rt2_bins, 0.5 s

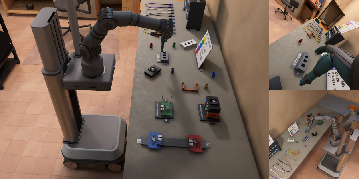R 482 114 143, -4 2 -100, 19 98 1, 81, tips 13 -14 102, 18 92 102, 4 93 104. Base. Camera 372 -1155 1000, -4 71 -70, 100 6 1

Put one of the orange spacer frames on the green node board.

0 122 220 128 127 125 111 0 128 128 128 128 128 128 128 128 128 128 128 128
